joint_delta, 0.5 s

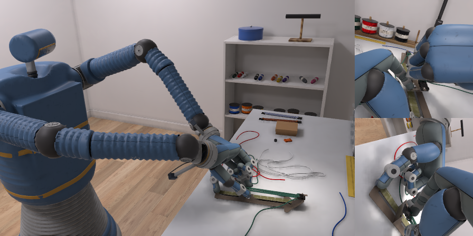R joints 91 10 82 35 -43 -42 -104, 1009 -10 64, 65 13 -75, -11 99 7, 11, tips 27 48 198, 29 101 200, 11 70 119, -19 65 107. L joints 116 1 14 74 -47 18 80, 947 15 27, 22 -71 -67, -97 -23 -7, 52, tips 30 -22 198, 27 -127 200, 11 -72 101, -19 -69 90. Torso joints 57. Camera 1231 -938 729, -43 82 -39, 89 44 -4

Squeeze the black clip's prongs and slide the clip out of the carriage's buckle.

R539506476530467452616502t500500500i499502501m500500500r500500500 L497498498499500498498485t497490499i500510499m500500500r500501500 T501
